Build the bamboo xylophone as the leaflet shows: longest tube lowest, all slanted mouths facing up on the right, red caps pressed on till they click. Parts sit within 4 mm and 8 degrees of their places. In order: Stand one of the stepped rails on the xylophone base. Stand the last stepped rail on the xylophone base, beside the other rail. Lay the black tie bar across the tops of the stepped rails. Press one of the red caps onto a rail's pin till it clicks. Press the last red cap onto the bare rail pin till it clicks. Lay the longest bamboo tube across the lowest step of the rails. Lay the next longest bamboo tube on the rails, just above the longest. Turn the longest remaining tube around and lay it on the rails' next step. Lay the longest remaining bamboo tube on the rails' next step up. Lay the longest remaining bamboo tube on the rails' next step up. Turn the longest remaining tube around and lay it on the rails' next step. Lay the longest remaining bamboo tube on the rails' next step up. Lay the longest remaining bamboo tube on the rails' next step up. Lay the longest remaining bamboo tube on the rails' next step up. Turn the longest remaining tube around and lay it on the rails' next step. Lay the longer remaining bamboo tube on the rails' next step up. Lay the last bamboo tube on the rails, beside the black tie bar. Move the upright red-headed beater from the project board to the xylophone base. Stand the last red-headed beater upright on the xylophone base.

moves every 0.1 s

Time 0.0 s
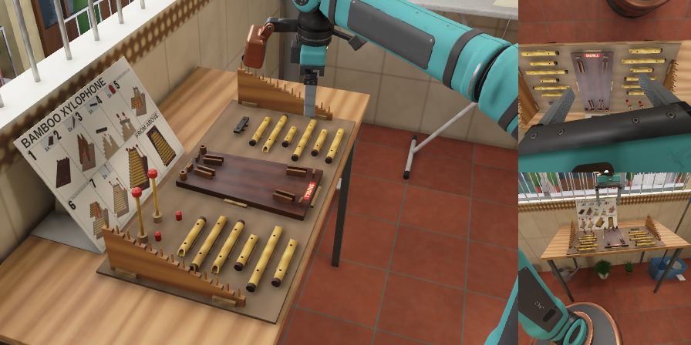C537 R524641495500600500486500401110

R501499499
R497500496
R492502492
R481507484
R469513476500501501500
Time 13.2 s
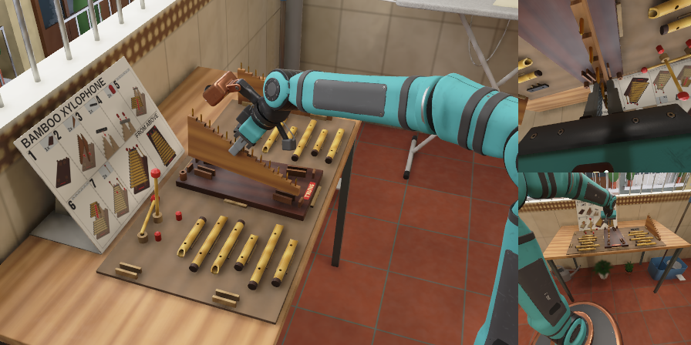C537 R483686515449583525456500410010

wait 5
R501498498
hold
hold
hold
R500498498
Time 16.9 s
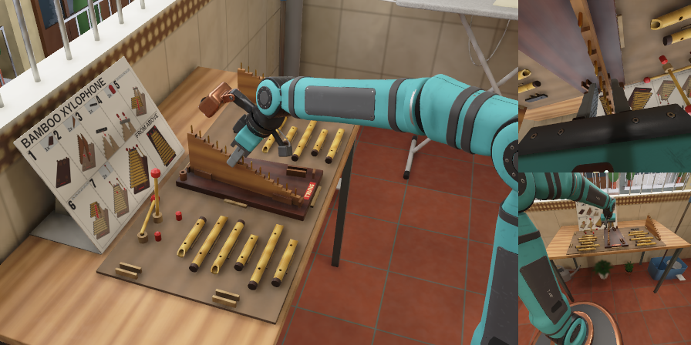C537 R482691514455586522455500410024

R503450509
R506455522
R509469538499499498500
R511483550498499496500
R513494558497498495508
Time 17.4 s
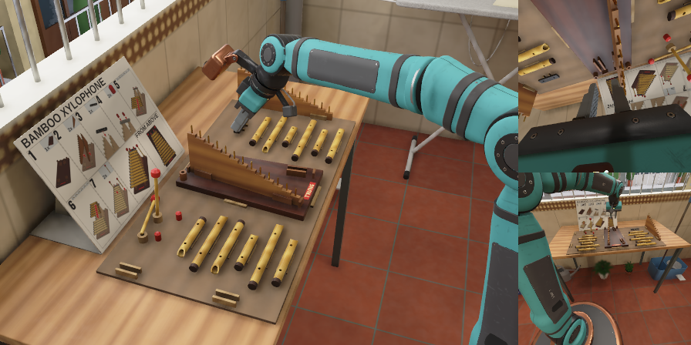C537 R485674527457588521456499410024

R514499561497498493500
R515500561497497492500
R515501560497497491500
R516501560497497491500
R516501561497497491500
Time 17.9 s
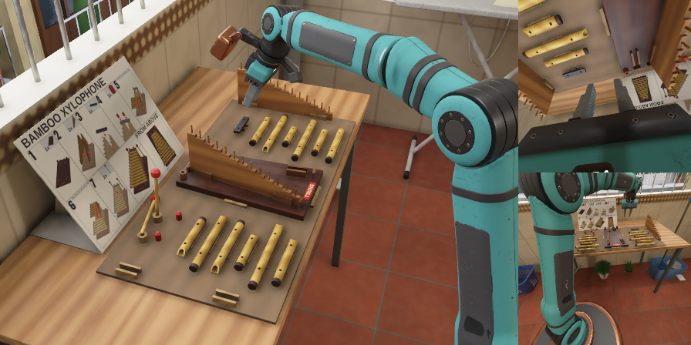C537 R493674556467594513460499408032

R515500561497497491500
R515500561498498492500
R515501560498497491500
R515501560498497491500
R515502561498497492500
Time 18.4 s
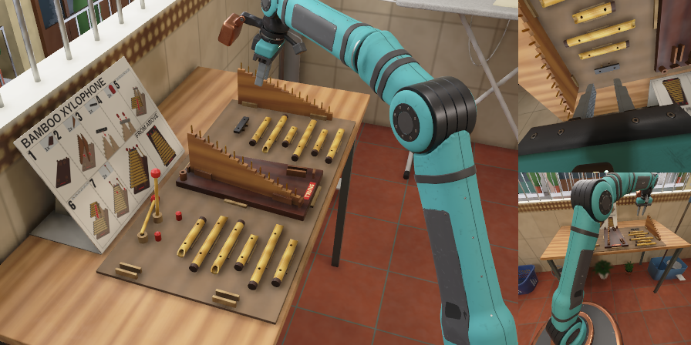C537 R499675582479598508465500406032

R515503562498498494500
R514506558499499496500
R512511553
R509515541
R506516526
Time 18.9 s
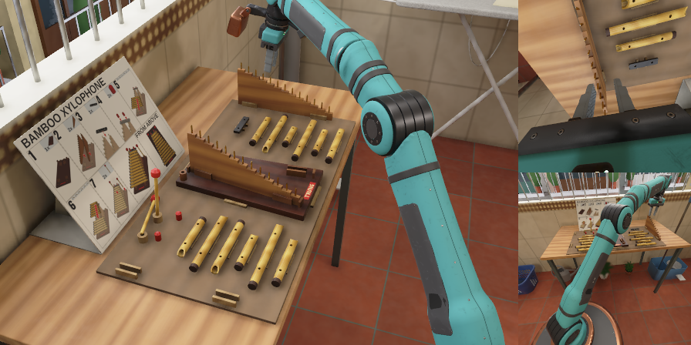C537 R506680611487599504467500406032

R503514512
R501509503
R501505500
hold
R501499499
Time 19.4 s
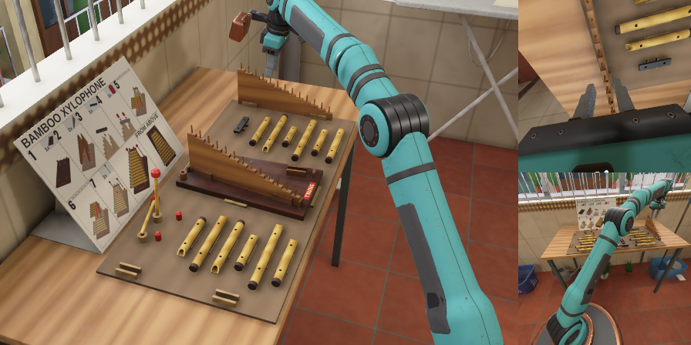C537 R507685615487599505467500406032

hold
hold
R500505498
R500513498
R500522498
R501526498
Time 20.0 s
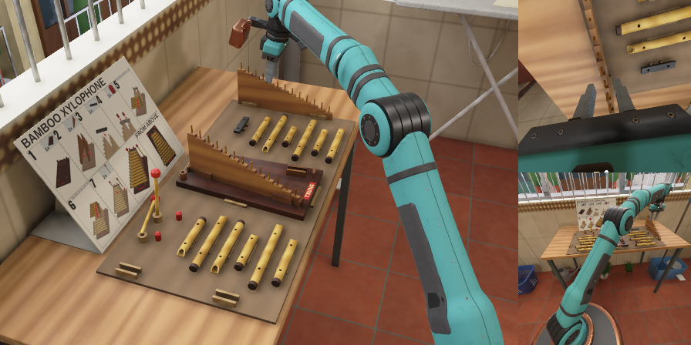C537 R507691615487599505467500406032

R501524498
R501517498
R501510499
R501505499
R501502499
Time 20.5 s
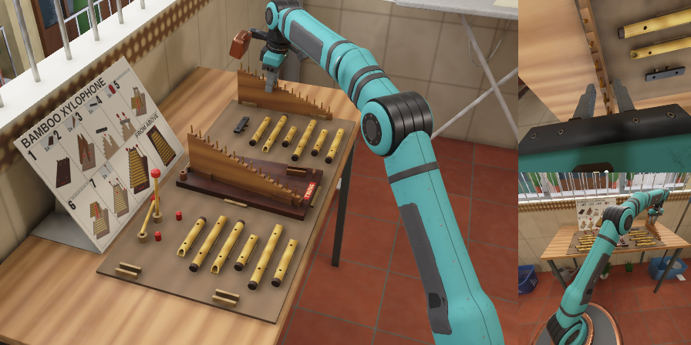C537 R507698615487599505467500406032

R501500499
hold
R501498499500500500468
hold
hold
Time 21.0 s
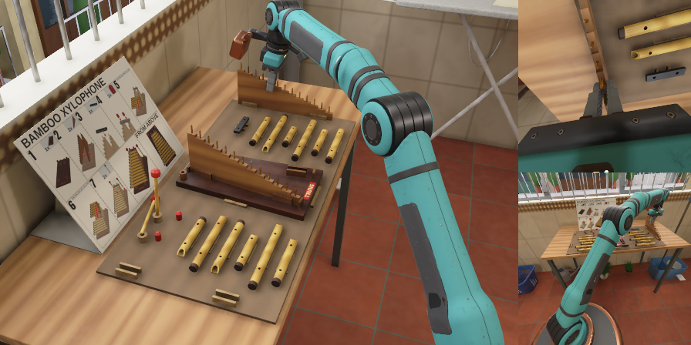C537 R507698615487599505467500406010

hold
R501497499
R501490499
R500482498
R499475493
R497472485
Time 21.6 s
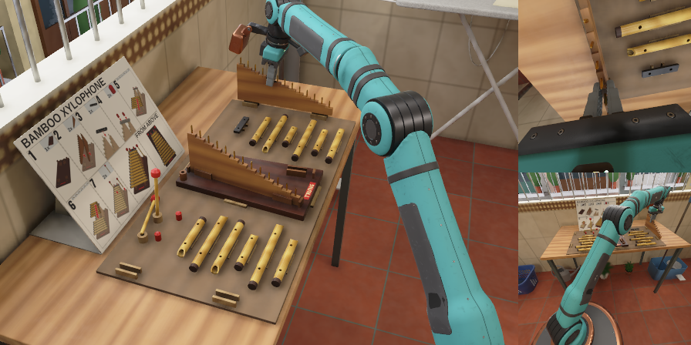C537 R506692613487599505467500406010

R494475469
R490479454500499500500
R487484444500498501500
R486488440501497502500
R486491440501497503500
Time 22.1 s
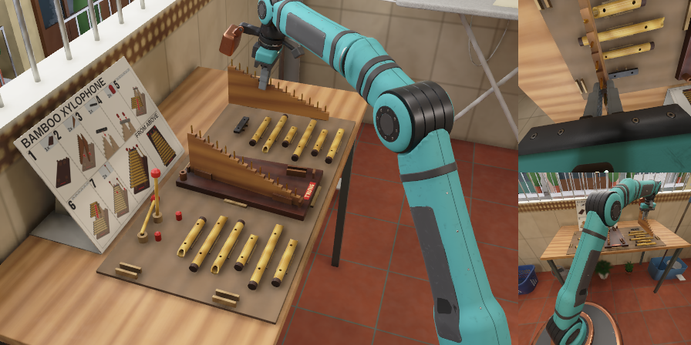C537 R500685591485599505469501405010

R486490440501496503500
R485490440500496502500
R485491439500496502500
R485491439500497502500
R486490439500497503500
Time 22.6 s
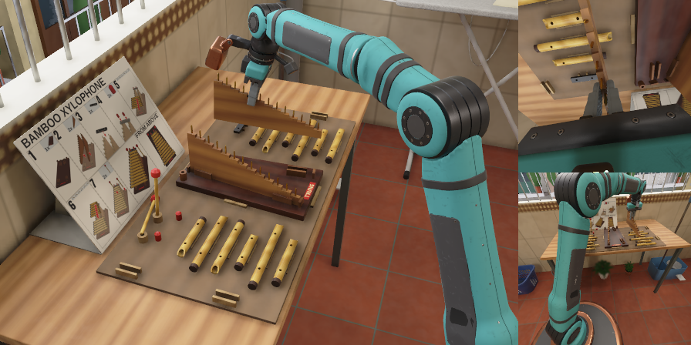C537 R492682563481598505475501403010

R486491440500497502500
R486493440500497502500
R487497444
R489499451
R492503464
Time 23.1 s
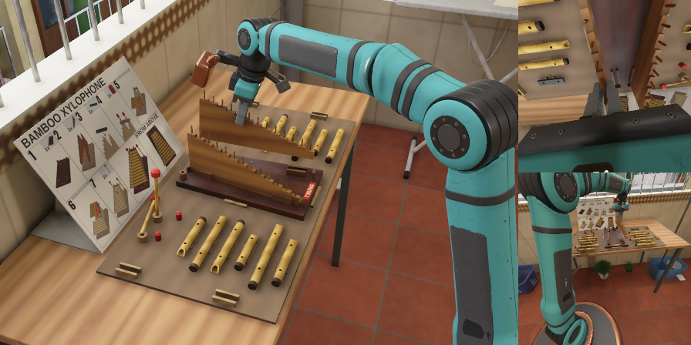C537 R486681537479598505478500403010

R496505477
R498506488
R500506495
hold
hold
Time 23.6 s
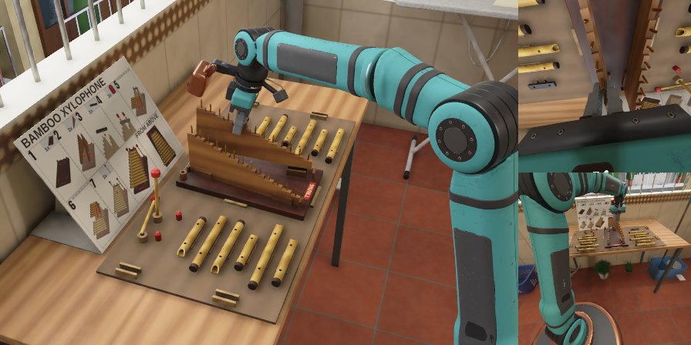C537 R484684533479598505478500402010

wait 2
R501498499500500501500
R501500500
R501503500
R501508499
R502510498
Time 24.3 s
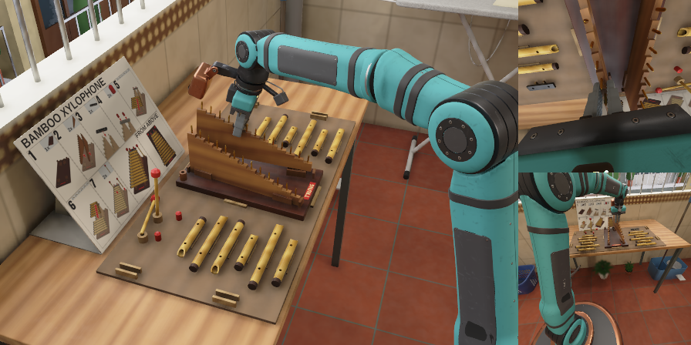C537 R485687534478598505478500402010

R503510498
R503508499
R503505499
R502503499
R501501498500500498500
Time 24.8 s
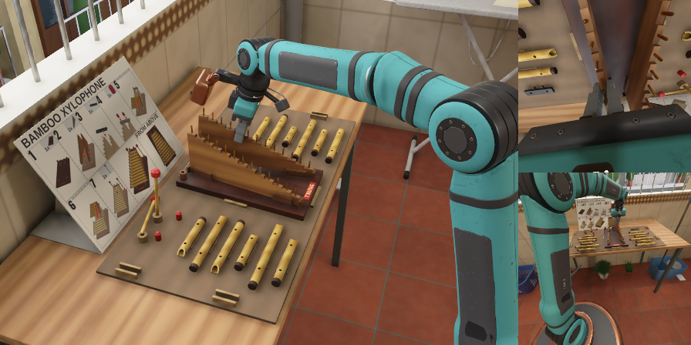C537 R485690533479598505478500402010

R500503499500500497500
R499505499499500496500
R499506500499500496500
R498506500499500496500
R499504499500500497500
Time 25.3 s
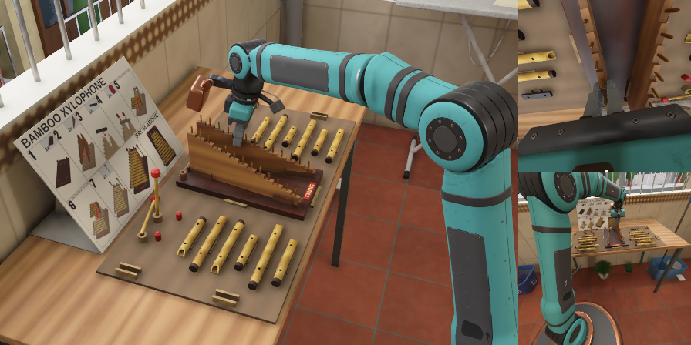C537 R484693534485599503478500402010

R499501499
hold
hold
R500499499500500500514
hold
hold
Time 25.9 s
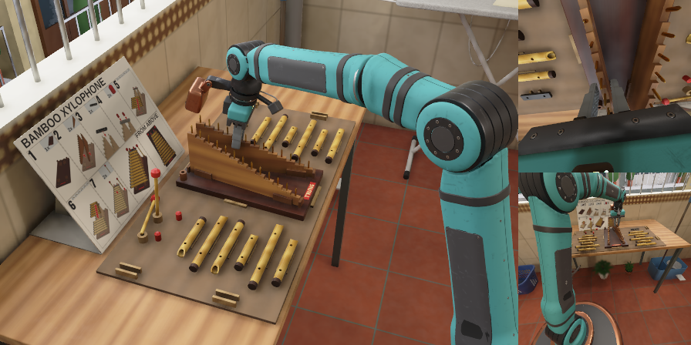C537 R484694534487599503478500402024

R501498499
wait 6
R501497499
R501491499
R501483499
R501471500500499501500
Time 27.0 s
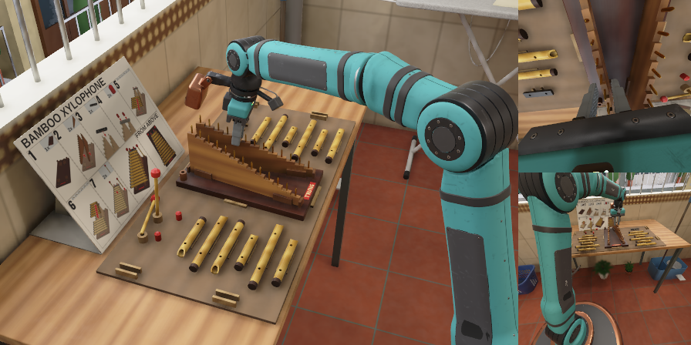C537 R484690534486599503478500402024

R501464503500497500500
R501467513500488499500
R501478525500476498508
R501493540500464496500
R501504549501456495500
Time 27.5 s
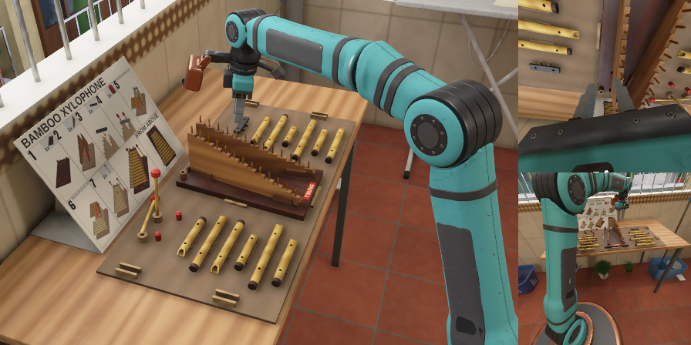C537 R484680545489599499513500401032

R501512554501452495500
R502515555502451496500
R502516555503452496500
R502518554504452496500
R501522553504456497500
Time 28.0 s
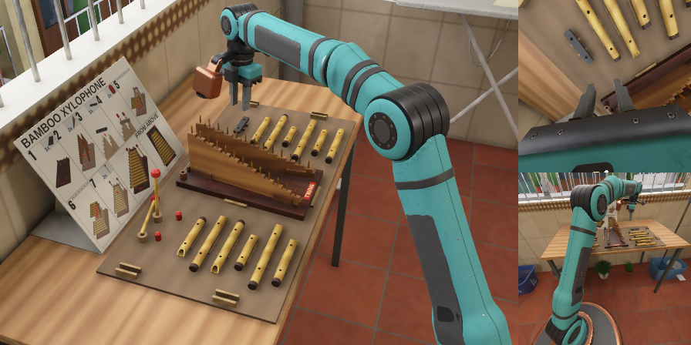C537 R485688571498600498580501440032

R501526550503462497500
R501529540502475498500
R501529530502487499500
R501524517
R500518507501499500500
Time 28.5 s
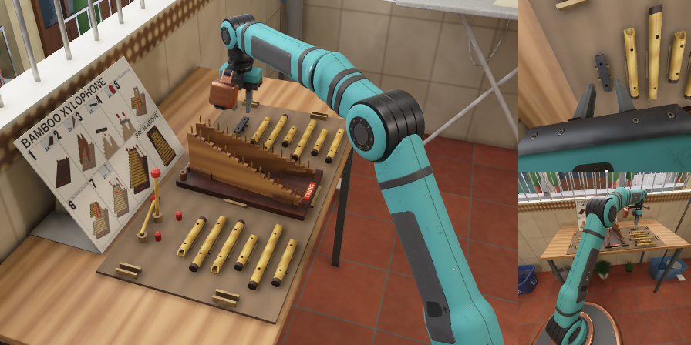C537 R485701587500600500594500467032

R500512501
R501507499
R501502499
hold
hold
R500506499
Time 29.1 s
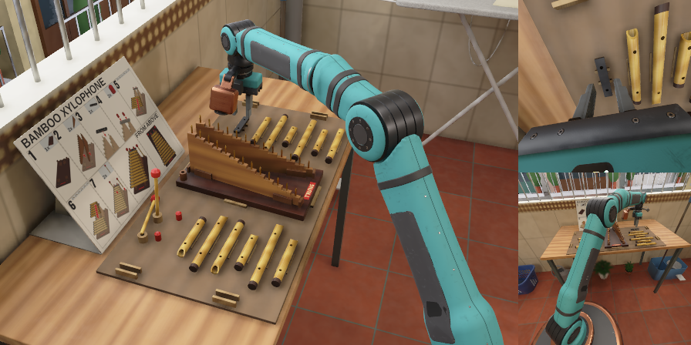C537 R485704587500600500594500467032

R500513498
R501518498
R501517498
R501512499
R501508499
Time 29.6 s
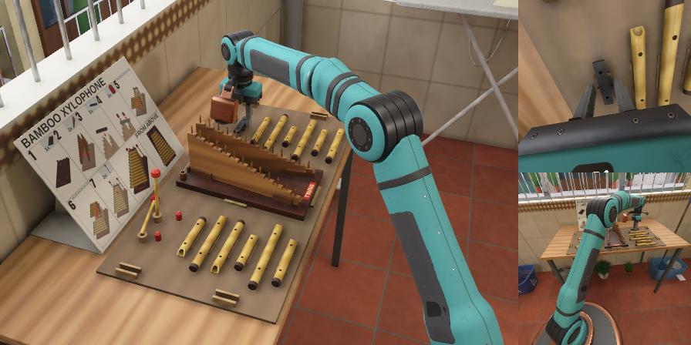C537 R485712587500600500594500467032

hold
hold
hold
R500498499500500500468
hold
hold
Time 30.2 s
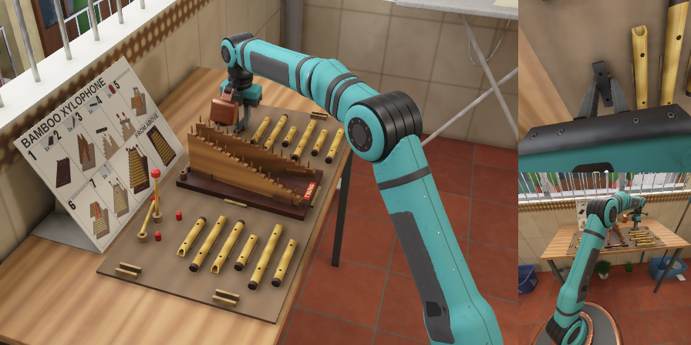C537 R485713587500600500594500467017

hold
R501494499
R501487499
R499474495
R496460489
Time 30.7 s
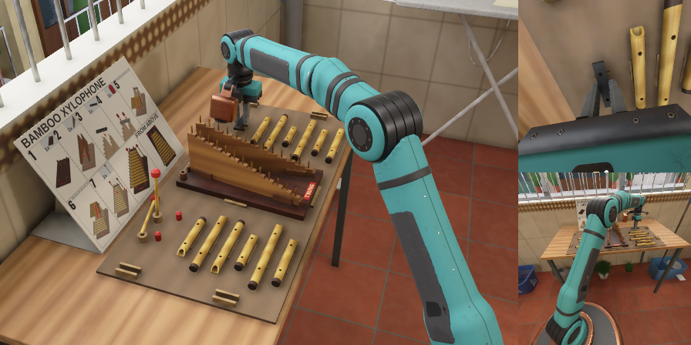C537 R485709586500600500594500467017

R492450479
R488449471
R485454463
R482458458
R480462454
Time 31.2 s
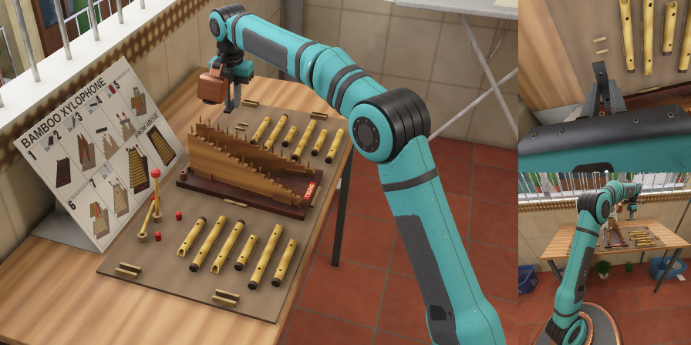C537 R479688573500600500594500467017

R479465453
R478468452
R478468451
R478470450
R478472449
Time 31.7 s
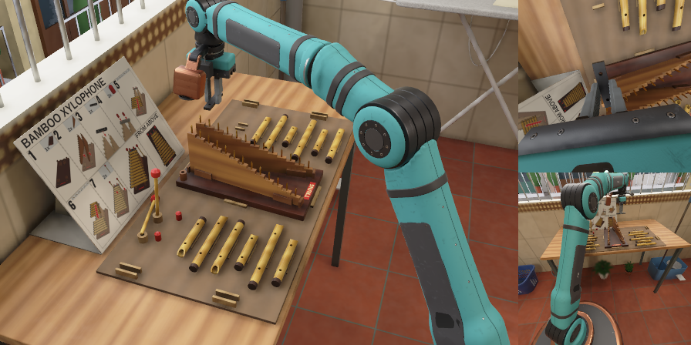C537 R468673551501600500594500467017

R479481452
R482492458
R487504469
R493511481
R497512491
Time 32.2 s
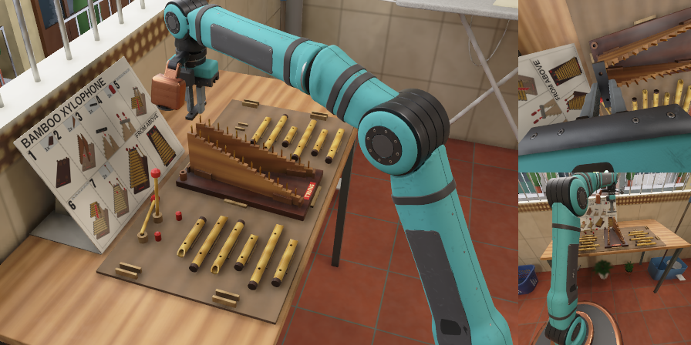C537 R459671534500600500594500467017

R500510497
R500505498
hold
hold
R501498499
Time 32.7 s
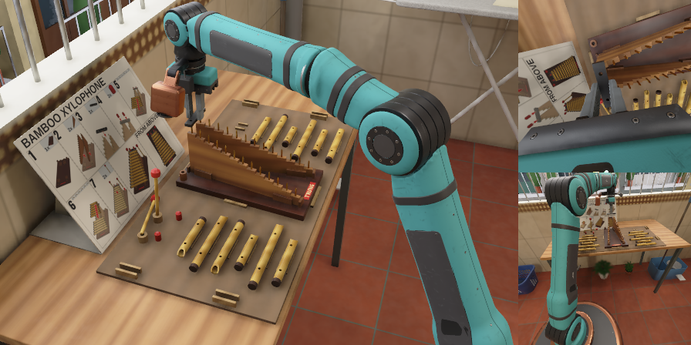C537 R459674533500600500594500467017

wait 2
R501499499
R501501499
R501503499
R501505499
R501507499
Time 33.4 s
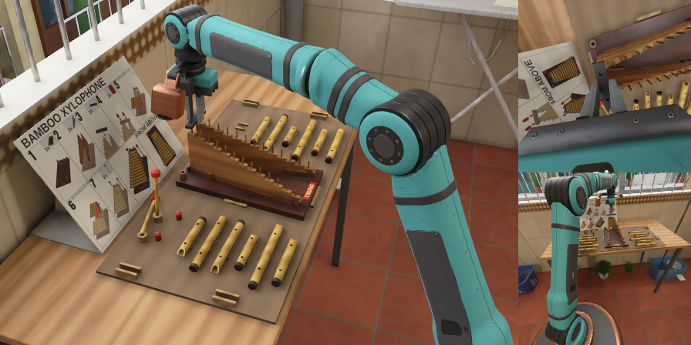C537 R459676533500600500594500467017

R501509499
R501509499
R501508499
R501505499
R501503499
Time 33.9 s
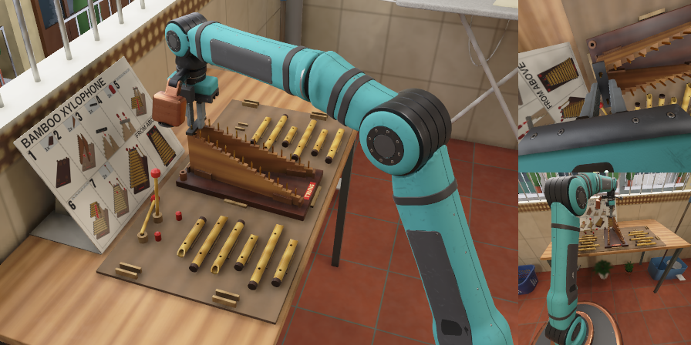C537 R459680533500600500594500467017

hold
hold
hold
R501499499500500501510
R501499499500500501508
R501498499
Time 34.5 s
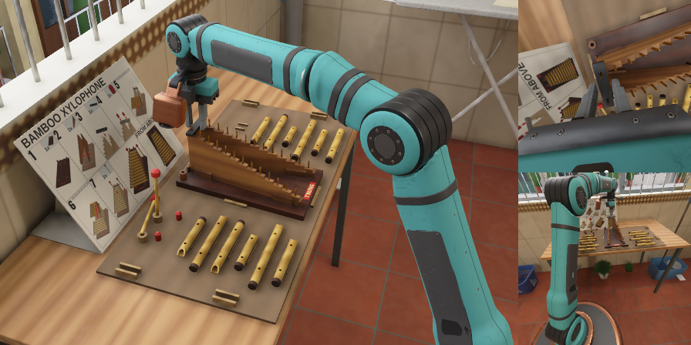C537 R459681533500600500594500467027

hold
R501497499
R501491499
R501483497
R500474492
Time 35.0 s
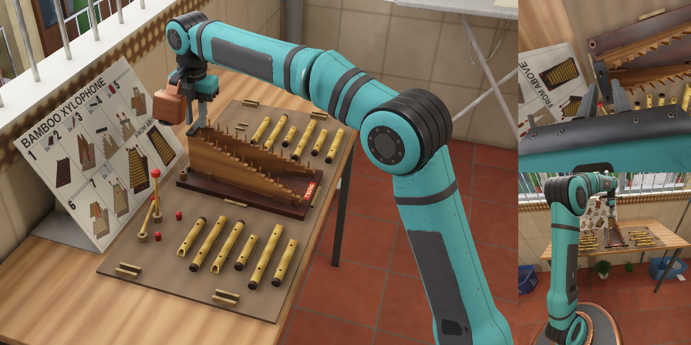C537 R459679533500600500594500467025

R499472484
R496481471499501500500
R495497460498504500503
R493514453496508502500
R493524450494511503500
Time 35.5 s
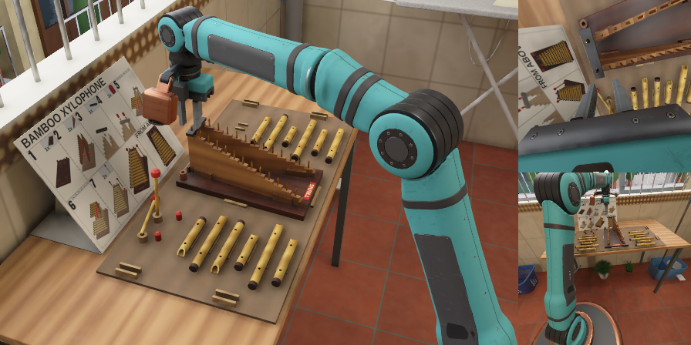C537 R457674519499600498593500462028

R493530449492512504500
R493532449492512504500
R492534450492512504500
R493536453494510504500
R494536461496506503500
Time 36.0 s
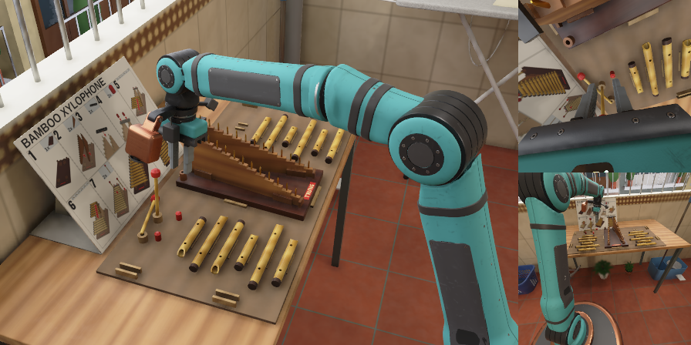C537 R452690496492599487584500445028

R496534470
R498527481
R500520489
R501512495
R501507498
